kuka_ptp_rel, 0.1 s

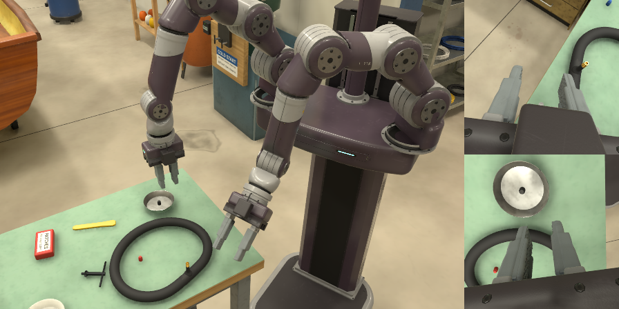R joints 24 33 13 114 8 21 -92, 382 -320 107, 0 5 -100, -88 48 2, 26. L joints -43 38 34 97 47 -42 -7, 485 -56 95, 76 -4 -65, -1 -100 5, 47. Torso joints 784. Base. Camera 1039 325 839, -68 -45 -58, -56 83 0

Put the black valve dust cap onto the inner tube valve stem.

R: PTP_REL {A1 0.71, A2 1.62, A3 0.45, A4 -1.36, A5 -1.10, A6 -1.01, A7 -3.95}
L: PTP_REL {A1 -1.40, A2 3.17, A3 -1.20, A4 -2.84, A5 2.22, A6 0.14, A7 -1.95}
